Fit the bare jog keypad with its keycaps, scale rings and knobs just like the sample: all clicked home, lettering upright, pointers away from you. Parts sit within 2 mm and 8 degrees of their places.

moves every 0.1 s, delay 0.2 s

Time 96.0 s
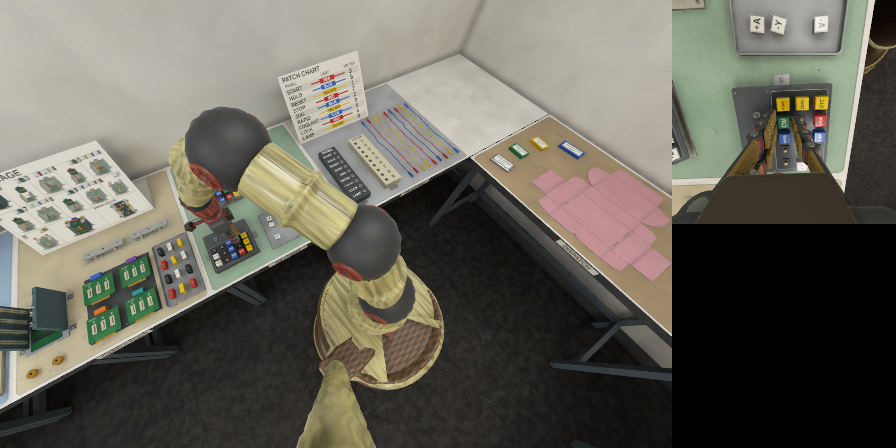C563 R405704337501600500551499414023e468557304

hold
hold
hold
R502499500
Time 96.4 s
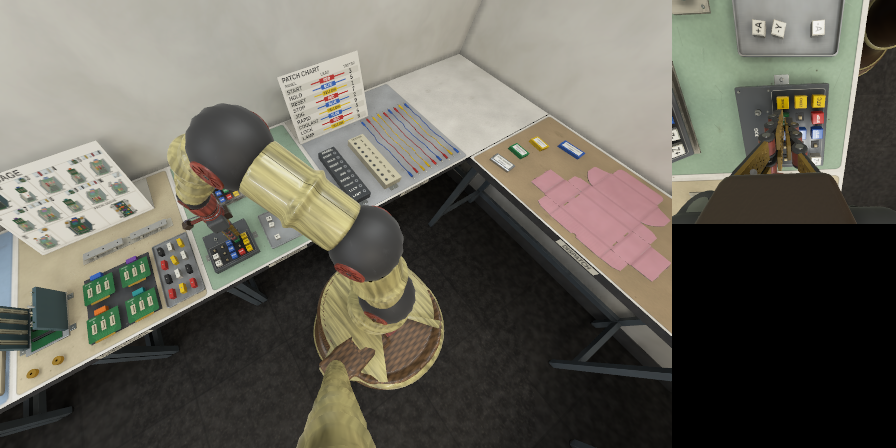C563 R405702337501600499551499414000e468557304

R502504500
R501511500
R501515499
R501514499
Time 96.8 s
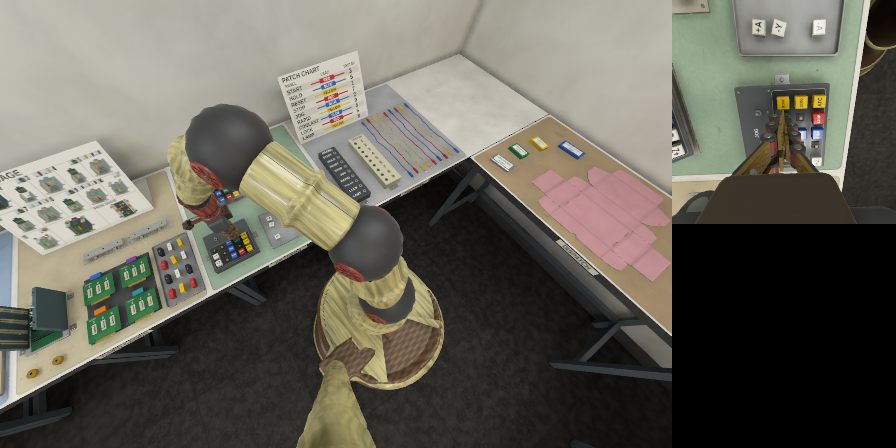C563 R405704337501600499551499414000e467558304

R501516499
hold
hold
R502502499
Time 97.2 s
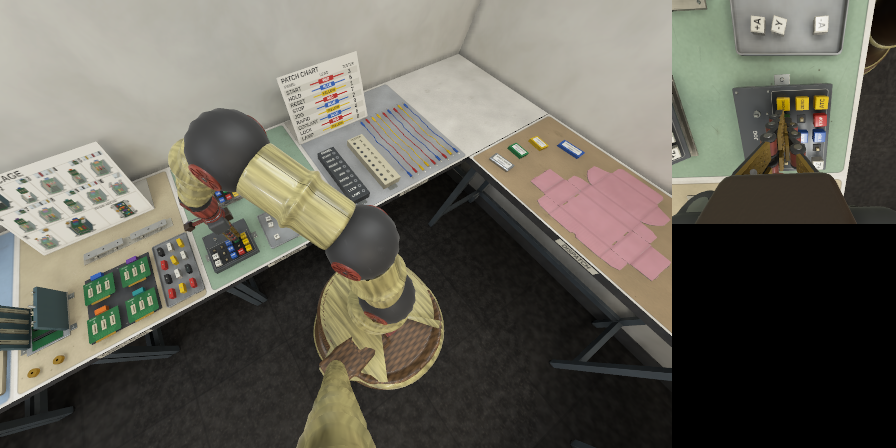C563 R402705338500600500551500414000e464559306

R505489500500498500520
R516484504500494500500
R529483508500490501500
R540489512500486501500
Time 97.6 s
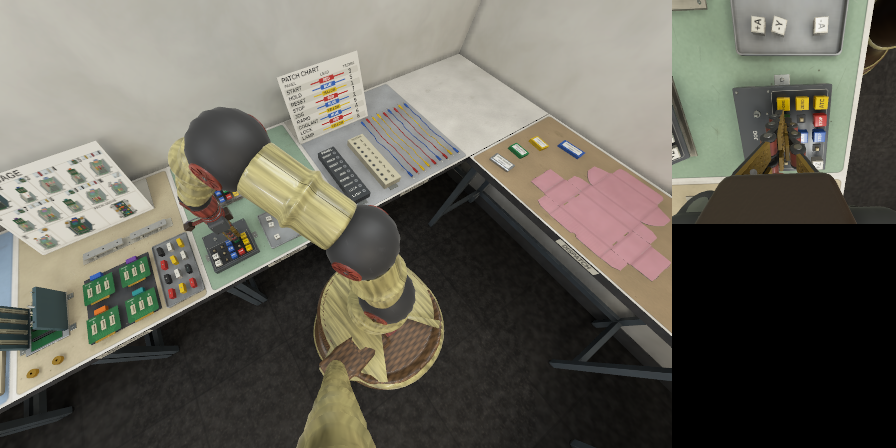C563 R406703337501600500553499415000e471556304

R543493515500484500500
R544497515500484499500
R542499516500484499500
R543499515500483499500
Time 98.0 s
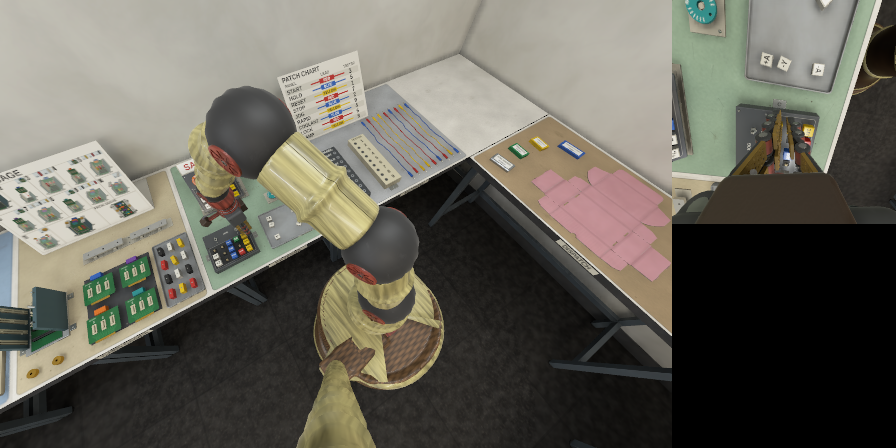C563 R421700343500600499570500428016e480550306

R543498515500483499500
R544498515501483500500
R544500516501484500500
R543502516500484499500
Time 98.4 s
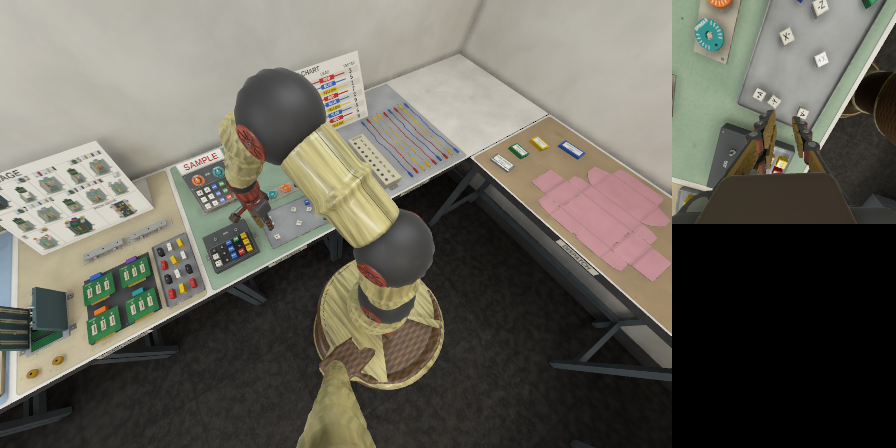C563 R440700350500600499585500448026e490547308

R542504515500484499500
R536509513501485499500
R529513510501487499500
R517514506500492499500
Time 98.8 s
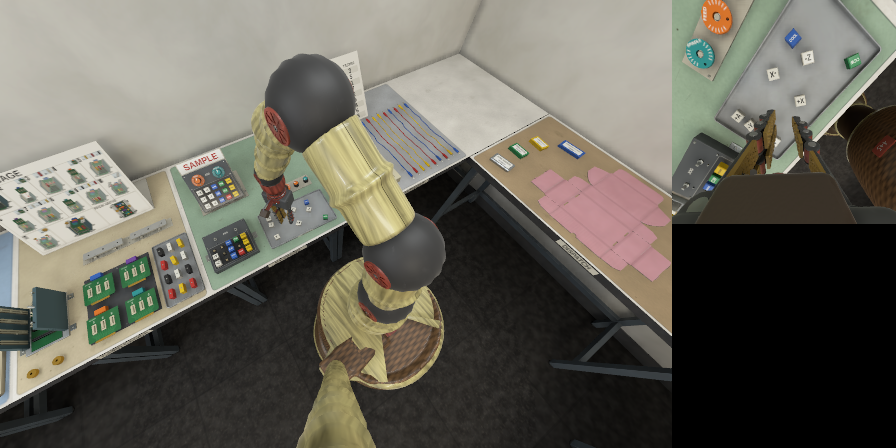C563 R457701356500600499595500470026e497546312

R506511502500496499500
R501506500
hold
hold
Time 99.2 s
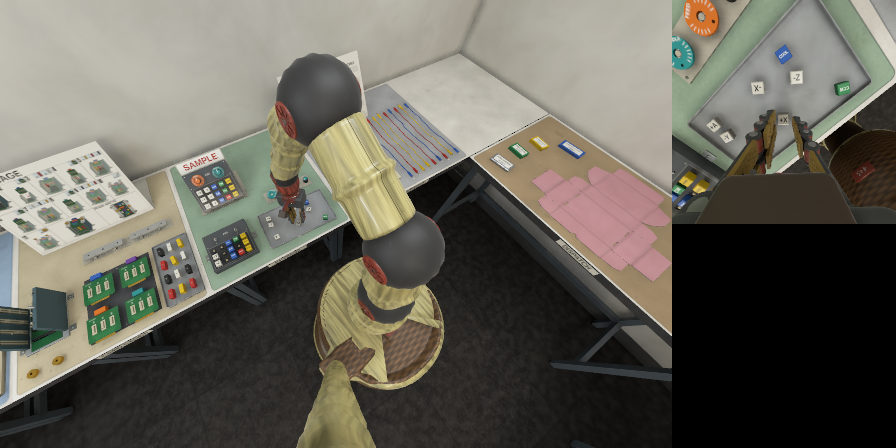C563 R463707358501600499598499481026e496549315

hold
R501503500
R501508500
R501510500
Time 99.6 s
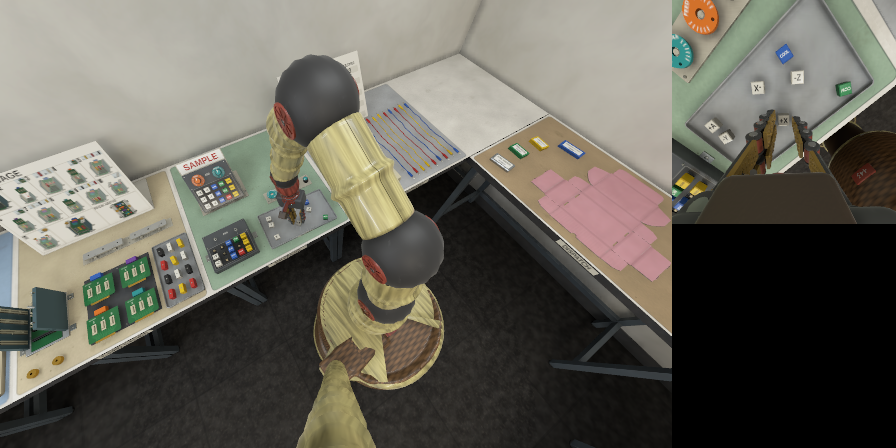C563 R463708358501600500598499480026e496549316

R501509499500500500489
hold
R501500499
hold
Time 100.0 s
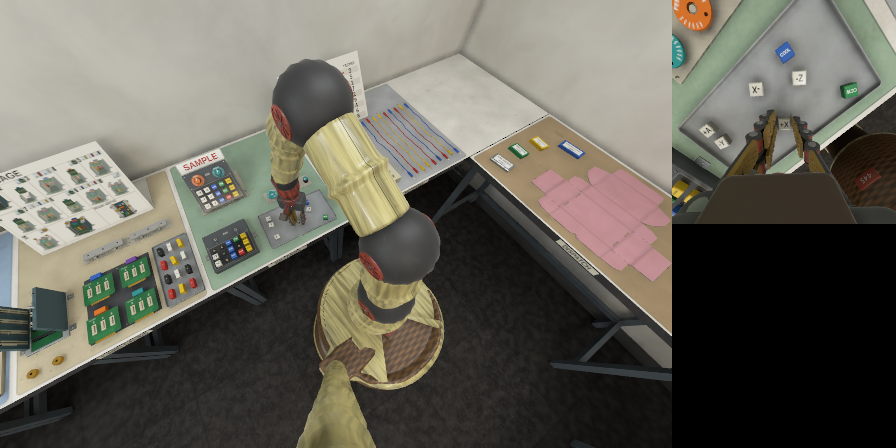C563 R463712358501600499598499480026e494552317

hold
hold
hold
hold
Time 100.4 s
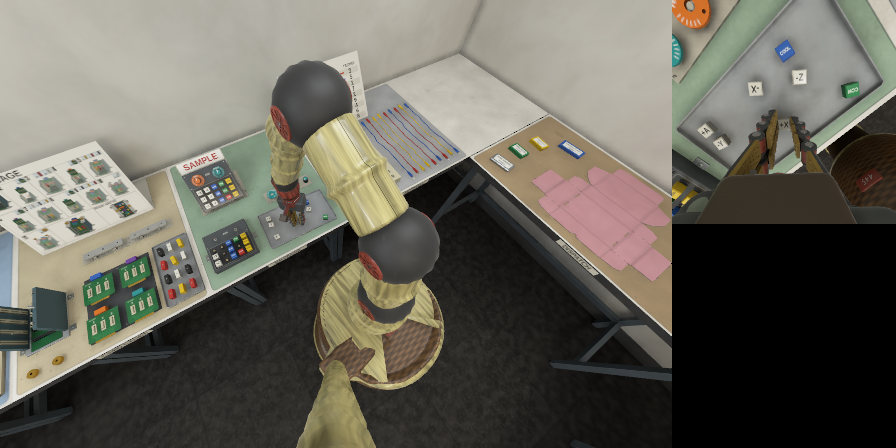C563 R463712358501600500598499480020e494552318

R502498500500500501494
R502492500
R500484499
R491474496500496500500
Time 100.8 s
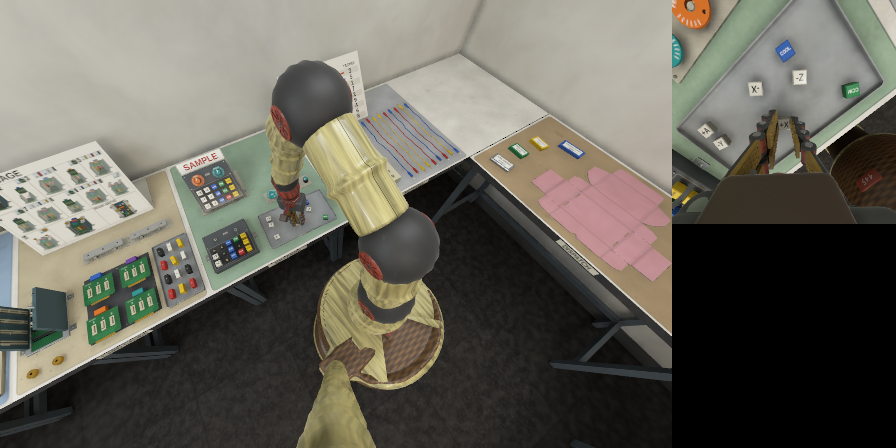C563 R463712358500600500598500481019e495551317

R480468491500491499500
R463472484500487500500
R450483478499486500500
R443493476499485500500
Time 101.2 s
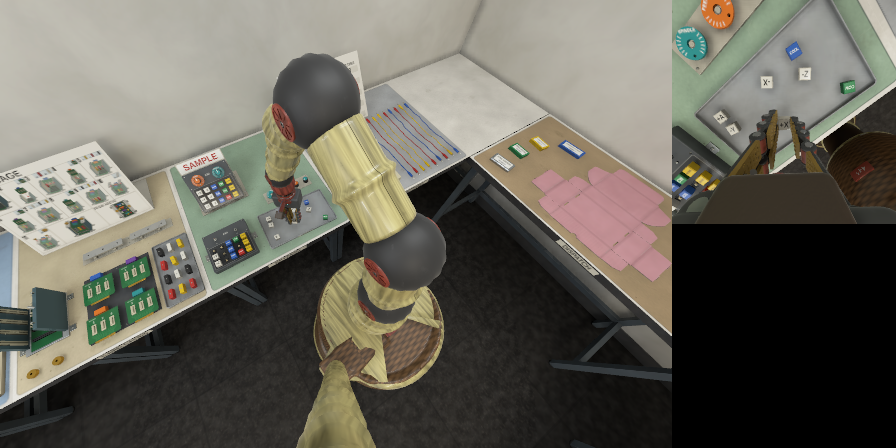C563 R456701356501600500599499489019e495545309

R442498476499485501500
R443499476499486501500
R444498475499486501500
R444499475499485501500
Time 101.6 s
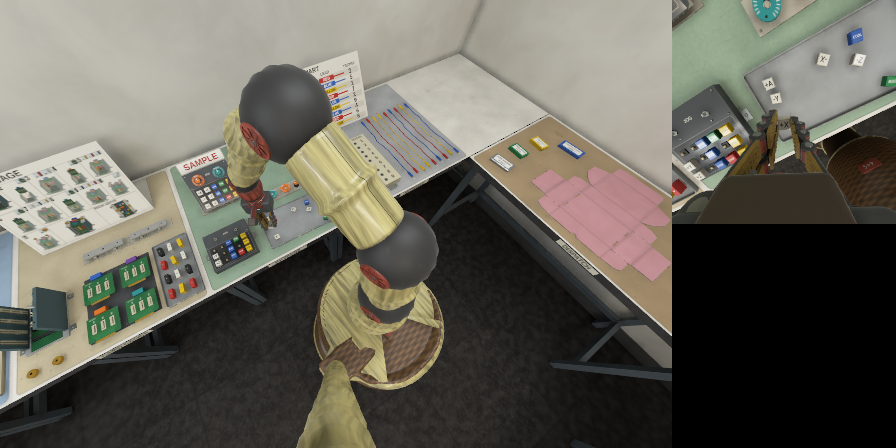C563 R433698346502600500599498511019e483548305

R444499475500485502500
R443499476500485502500
R445500476499485501500
R449502478499487501500
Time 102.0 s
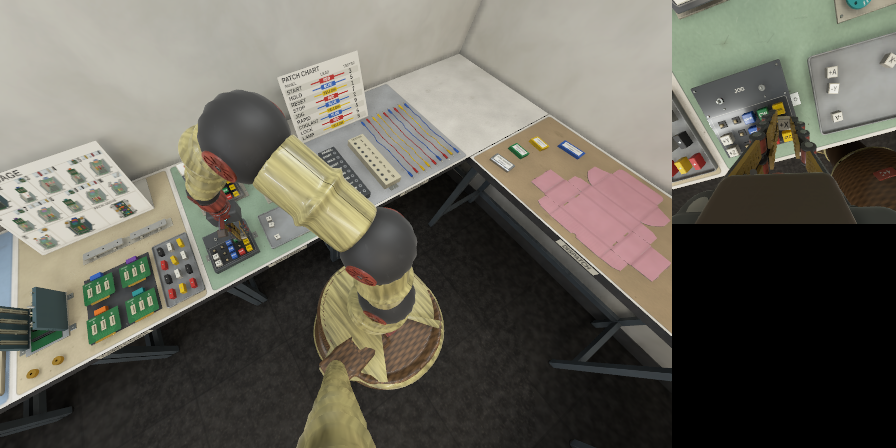C563 R408698335501600500594498533019e470554301

R457504481499489501500
R473506488500492501500
R489508494500496501500
R498505499
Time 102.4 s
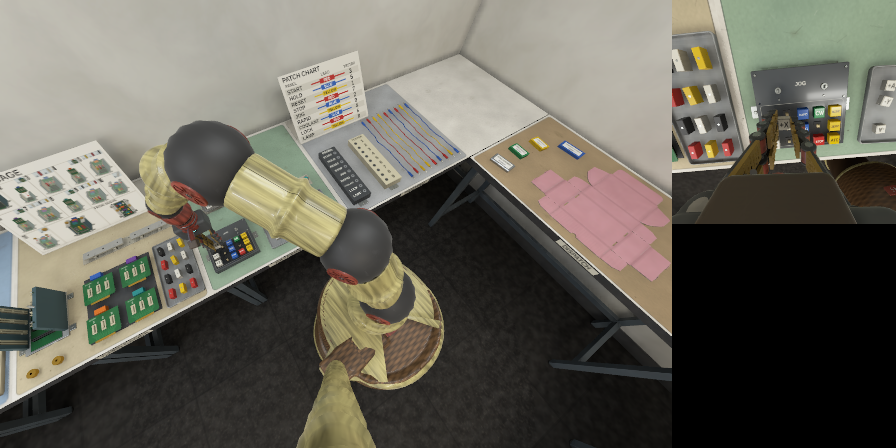C563 R387699327502600500587499550019e460561298

hold
hold
hold
R501503499
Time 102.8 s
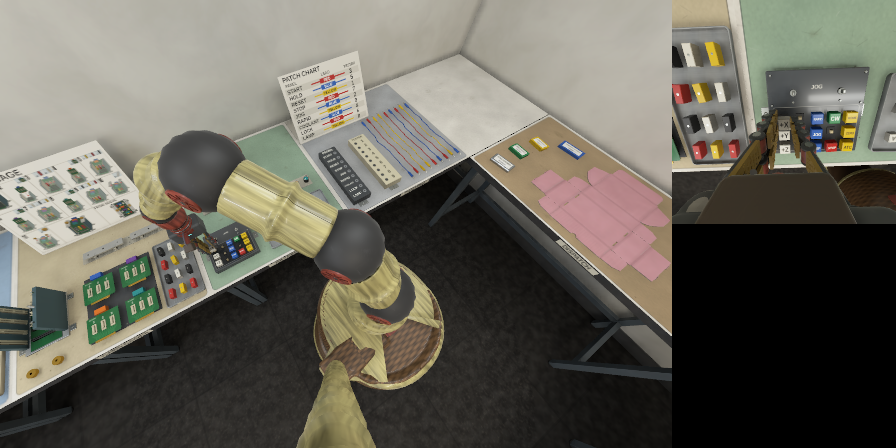C563 R385702326501600500586499551019e459562298

R501506499500501501500
R501507500
R501506500500501500510
R502503500500500500505
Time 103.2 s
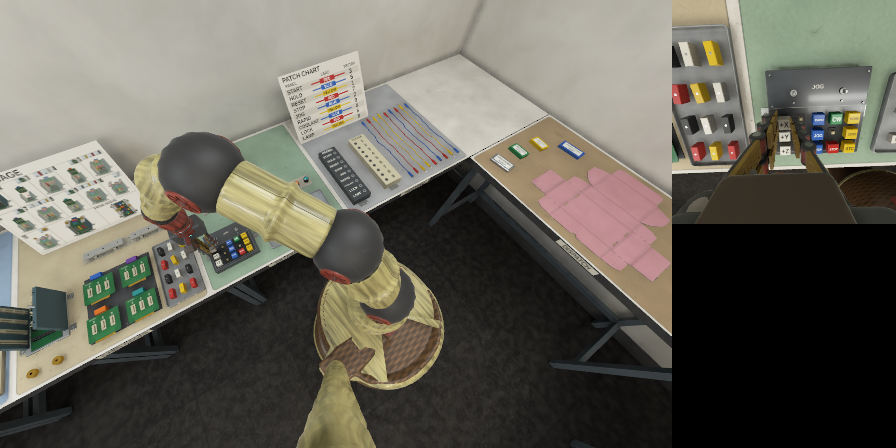C563 R385704326500600500586500551019e458563299

hold
hold
hold
hold
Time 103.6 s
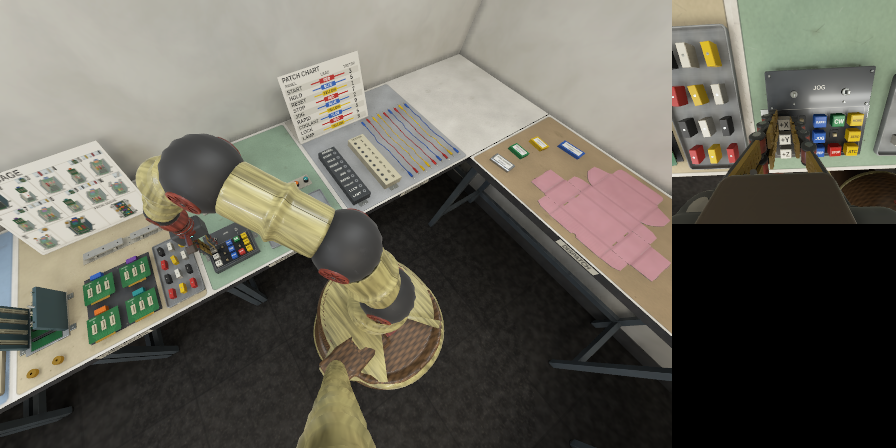C563 R385705326501600500586500551023e457564299

hold
R502492498
R502487498500500500476
R502488499
